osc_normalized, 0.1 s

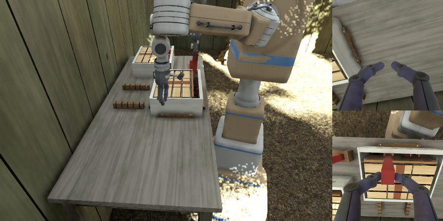R 322 -155 268, 0 -1 -100, -25 97 -1, 19, tips 0 -18 145, 0 18 146. L 340 307 236, 0 -1 -100, -6 100 -1, 13, tips 0 15 146, 0 -15 146. Base. Camera 50 1011 728, 30 -75 -58, -94 -34 -4

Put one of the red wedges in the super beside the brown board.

[-0.045, 0.140, -0.002, 0.000, 0.000, 0.000, 0.93, 0.000, 0.000, 0.000, 0.000, 0.000, 0.000, 0.000, 0.002, -0.001, 0.000, 0.000, 0.000, 0.79, 0.000, 0.000, 0.000, 0.000, 0.000, 0.000, 0.000, 0.000, 0.000]
